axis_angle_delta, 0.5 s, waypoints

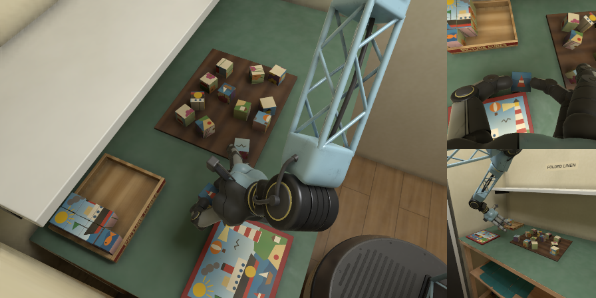R 665 231 99, 64 -5 -76, -5 -100 3, 32, tips 0 -29 158, 30 111 168, 0 26 160, -30 111 168. Camera 482 459 738, 29 -45 -84, -83 -56 1

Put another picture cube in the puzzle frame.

position: 12.4 14.0 0.0; rotation: 0.05 0.00 1.00 12.9; gripper: 2.9; thumb: 0.0 0.2 -0.1; index: 0.0 0.0 -0.1; middle: 0.0 -0.2 -0.1; ring: 0.0 0.0 0.0
